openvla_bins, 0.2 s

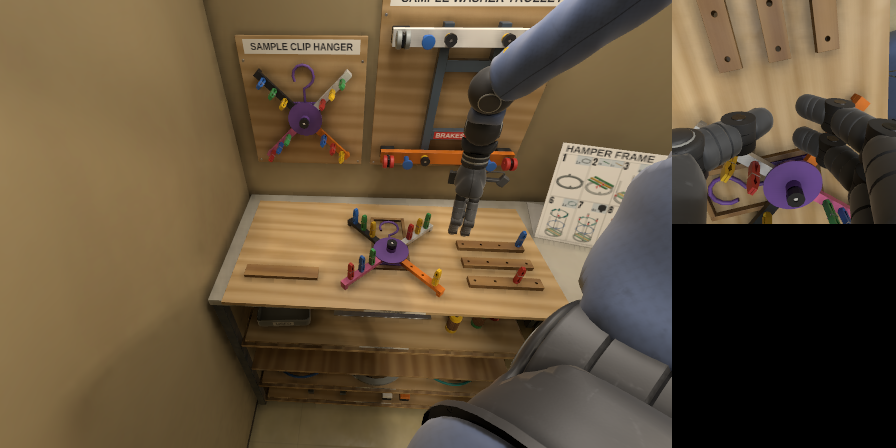R 331 2 847, 2 81 58, -31 56 -77, 17, tips 0 -21 176, 15 19 177, -15 19 178. Base. Head -32 41. Camera 1544, -1 -74 -67

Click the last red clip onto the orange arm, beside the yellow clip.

162 141 113 135 143 144 34 128 128 128 128 128 128 128 128 128 128 128 128 128 128
